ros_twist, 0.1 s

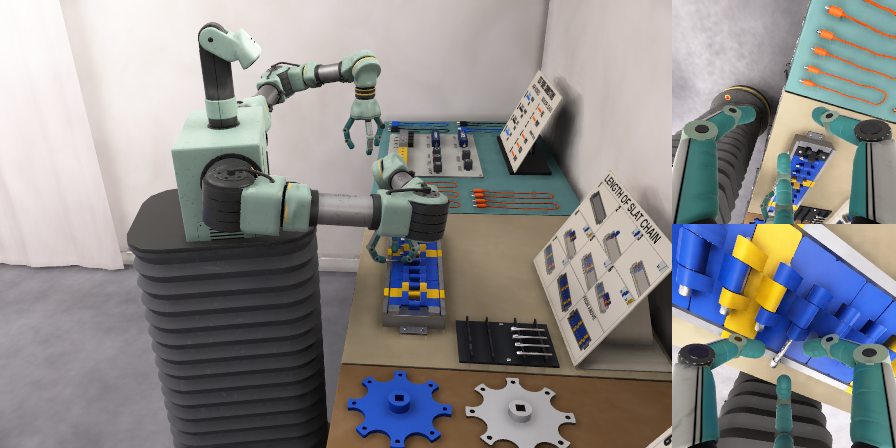R 404 57 52, 4 0 -100, -24 -97 -1, 47, tips 0 -31 135, 27 16 136, -27 16 137. L 388 464 213, 0 0 -100, 83 56 0, 72, tips 0 44 146, 38 -22 147, -38 -22 146. Base. Camera 173 -1205 807, 6 89 -45, 100 -9 -4

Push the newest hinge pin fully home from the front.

right_twist: {linear: {x: -0.001, y: 0.023, z: 0.032}, angular: {x: 0.08, y: -0.40, z: -0.31}}
right_gripper: {position: 0.066}
right_thumb: {thumb_x: 0.000, thumb_y: 0.000, thumb_z: 0.000}
right_index: {index_x: 0.000, index_y: 0.000, index_z: 0.000}
right_middle: {middle_x: 0.000, middle_y: 0.000, middle_z: 0.000}
left_twist: {linear: {x: 0.000, y: 0.000, z: 0.000}, angular: {x: 0.00, y: 0.00, z: 0.00}}
left_gripper: {position: 0.072}
left_thumb: {thumb_x: 0.000, thumb_y: 0.000, thumb_z: 0.000}
left_index: {index_x: 0.000, index_y: 0.000, index_z: 0.000}
left_middle: {middle_x: 0.000, middle_y: 0.000, middle_z: 0.000}
cmd_vel: {linear: {x: 0.000, y: 0.000}, angular: {z: 0.00}}
